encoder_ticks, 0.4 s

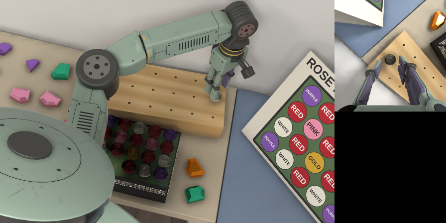R joints -34 106 86 70 76 100 71, 832 -28 117, -1 0 -100, -95 32 1, 42. Torso joints 535. Base. Camera -137 -300 1261, 56 23 -79, 54 -83 13
1665,3253,3021,2841,2914,3183,2852,42,535,0,0,2048

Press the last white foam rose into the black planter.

1660,3245,3026,2854,2922,3169,2847,42,535,0,0,2048
